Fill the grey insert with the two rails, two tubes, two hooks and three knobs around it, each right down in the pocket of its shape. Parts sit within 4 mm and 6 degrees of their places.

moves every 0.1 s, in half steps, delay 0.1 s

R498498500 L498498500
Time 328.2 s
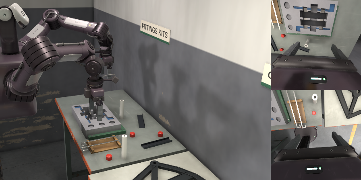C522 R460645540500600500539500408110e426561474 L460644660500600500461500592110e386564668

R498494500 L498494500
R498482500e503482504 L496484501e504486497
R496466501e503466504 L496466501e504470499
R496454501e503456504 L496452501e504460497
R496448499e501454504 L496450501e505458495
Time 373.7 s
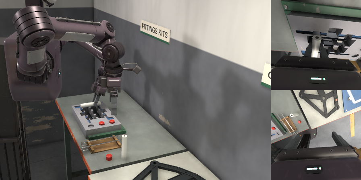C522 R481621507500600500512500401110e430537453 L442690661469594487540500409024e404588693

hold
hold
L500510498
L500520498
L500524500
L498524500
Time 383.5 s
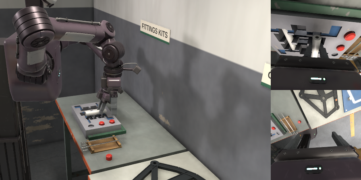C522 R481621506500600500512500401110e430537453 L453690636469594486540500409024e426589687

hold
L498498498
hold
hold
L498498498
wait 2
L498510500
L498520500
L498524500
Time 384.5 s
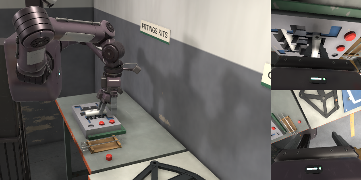C522 R481621507500600500512500401110e430537453 L453692636468594486540500409024e426589687

L500524500500500498500
L500528500
L498530498
L498524498
L498516500
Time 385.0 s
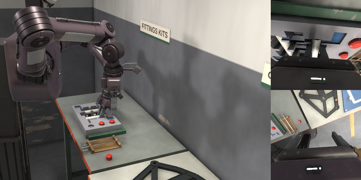C522 R481621507500600500512500401110e430537453 L453700636469594486540499408024e428592685

L500508500
hold
hold
L498498500500500500510
L498498500500500500506
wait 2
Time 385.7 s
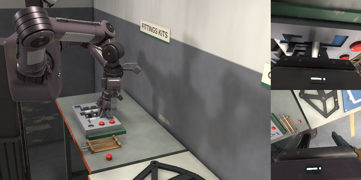C522 R481621507500600500512500401110e430537453 L453701636469594486540499409029e429593685

L498496498
L498478498
L498456498
L498442500
L501436494502500500521
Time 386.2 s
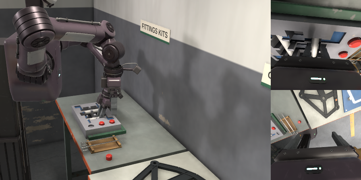C522 R481621507500600500512500401110e430537453 L453697636469594486540499409030e427592686

L515442465502500498500
L532456434501500496500e555478475
L543478416503502493500e582476458
L550498407505502491500e588492443
L547510405506500489500e579510439
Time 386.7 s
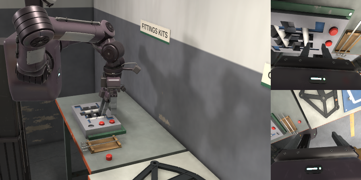C522 R481621507500600500512500401110e430537453 L459684624473595488540500408047e435586682

L543514404504500487500e576516433
L537516405504500487500e569516428
L533516402504500485500e568516418
L524518399506500485500
L518516398506500487500
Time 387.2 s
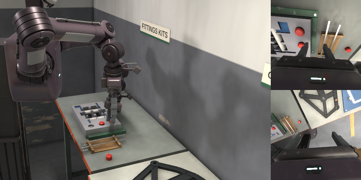C522 R481621506500600500512500401110e430537453 L472688597483598493540500408051e456589663

L512516397504500487500
L504516398504500487500
L498514399506500487500
L494514400504500487500
L493514406502500489500
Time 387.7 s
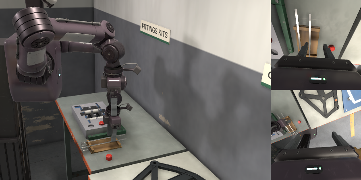C522 R481621506500600500512500401110e430537453 L475693568495600499540501408051e468595636

L493512420e504512414
L495508442e501504433
L496506464500502498500e499502458
L498502486e499504480
L498498498
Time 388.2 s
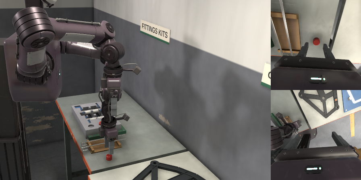C522 R481621506500600500512500401110e430537453 L474696548500600501539501408051e469598615

hold
hold
hold
hold
hold
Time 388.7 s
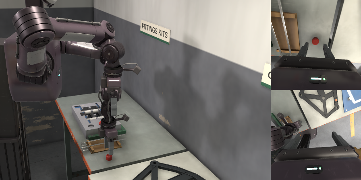C522 R481621506500600500512500401110e430537453 L474696548500600500539500408051e469598615

L499498504
hold
hold
hold
L499514504
L499526506500498500500
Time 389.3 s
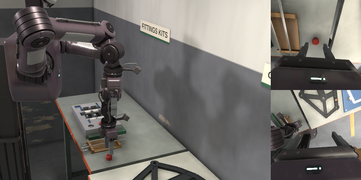C522 R481621506500600500512500401110e430537453 L474696548500600500539500408051e469599615

L499530504
L498530502500500500469
L496524501
L498514500
L498506502
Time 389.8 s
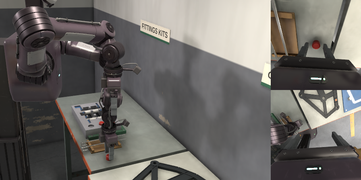C522 R481621506500600500512500401110e430537453 L474704548500600501539501408046e468602614

hold
hold
L497480505
L494460511
L480454538
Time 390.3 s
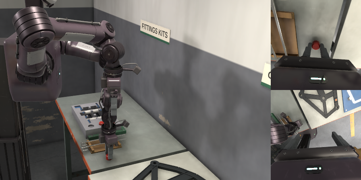C522 R481621506500600500512500401110e430537453 L474702549500600500539500408029e469601616

L464458569
L457464584
L455470586
L453474587
L453476587e481476580
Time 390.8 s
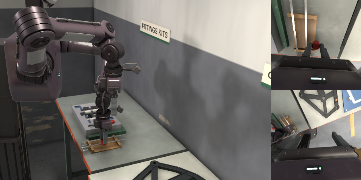C522 R481621506500600500512500401110e430537453 L464692568500600500539500408029e467595639

L454478589e473476583
L454478589e465478587
L452482589e457482586
L454484589e449480587
L458492580
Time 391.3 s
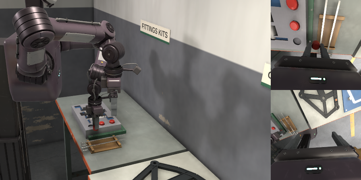C522 R481621506500600500512500401110e430537453 L451686592500600500539500408029e456589662

L464500567
L478512540
L491520518
L497514505
L500504500
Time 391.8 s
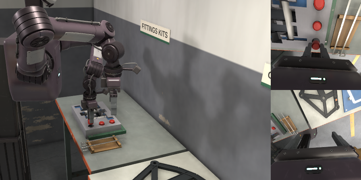C522 R481621507500600500512500401110e430537453 L445688605500600500539500408029e448590672

hold
hold
hold
hold
hold
L500500498
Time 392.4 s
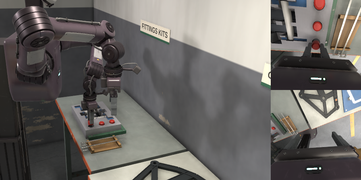C522 R481621506500600500512500401110e430537453 L445689605500600500539500408029e448590672

hold
hold
hold
L498508500
L498516502
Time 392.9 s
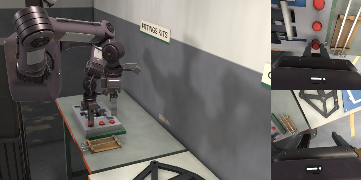C522 R481621506500600500512500401110e430537453 L445689604500600500539500408029e448590671

L498518502
L498518500
L498514500
L498510500500500500510
L498504500500500500508
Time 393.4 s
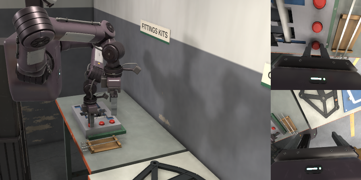C522 R481621506500600500512500401110e430537453 L445694604500600500539500408029e448593671

hold
hold
L498500500
hold
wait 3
L498480500
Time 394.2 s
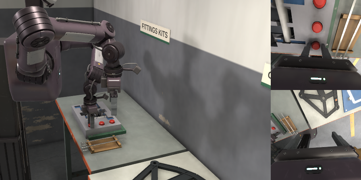C522 R481621506500600500512500401110e430537453 L445694604500600500539500408037e448593671

L502464498500500500492
L519464479
L538476459
L556494444
L562508435e548504435
